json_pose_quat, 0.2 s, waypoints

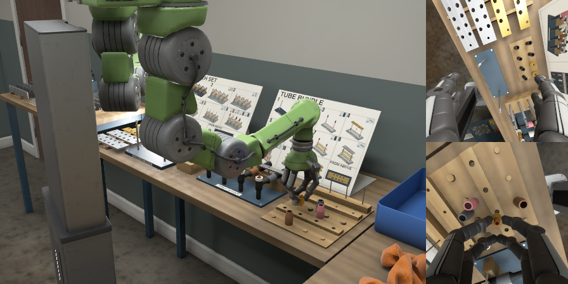R 509 -102 921, 0 0 -100, -99 15 0, 12, tips 19 -14 146, 18 15 147, -18 6 143, -18 -7 143. L 301 588 1069, 0 0 -100, 100 -9 0, 126, tips 18 74 147, 18 -74 147, -18 -74 147, -18 74 147. Base. Camera -263 -995 1529, 44 82 -35, 88 -48 0
{"right": {"position": [0.509, -0.102, 0.921], "rotation": [0.002, -0.653, 0.757, 0.000], "gripper": 0.012, "thumb": [0.019, -0.014, 0.146], "index": [0.018, 0.015, 0.147], "middle": [-0.018, 0.006, 0.143], "ring": [-0.018, -0.007, 0.143]}, "left": {"position": [0.301, 0.588, 1.069], "rotation": [0.001, -0.738, -0.675, 0.000], "gripper": 0.126, "thumb": [0.018, 0.074, 0.147], "index": [0.018, -0.074, 0.147], "middle": [-0.018, -0.074, 0.147], "ring": [-0.018, 0.074, 0.147]}, "base": [0.000, 0.000, 0.000]}

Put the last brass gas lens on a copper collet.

{"right": {"position": [0.504, -0.087, 0.978], "rotation": [0.000, -0.651, 0.759, 0.000], "gripper": 0.000, "thumb": [0.019, -0.005, 0.142], "index": [0.018, 0.001, 0.141], "middle": [-0.018, 0.002, 0.142], "ring": [-0.018, -0.002, 0.141]}, "left": {"position": [0.302, 0.588, 1.068], "rotation": [-0.001, -0.743, -0.670, 0.002]}}
